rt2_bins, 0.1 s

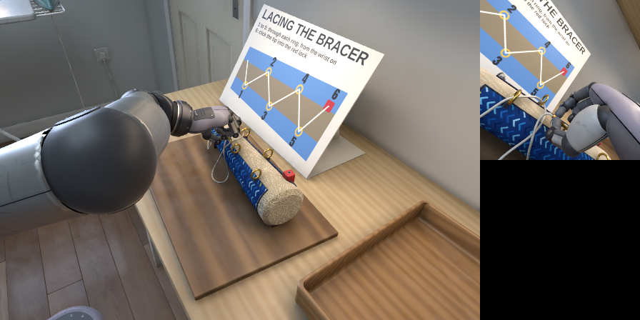R 569 -149 110, 46 -13 -88, 79 -40 47, 0, tips 15 32 90, 16 45 92, 5 36 56, -8 35 50. Base. Camera 208 -573 509, 52 57 -63, 74 -67 1

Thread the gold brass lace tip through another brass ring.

0 128 128 128 128 128 128 255 128 128 128 128 128 128 128 128 128 128 128 128 128 128 128
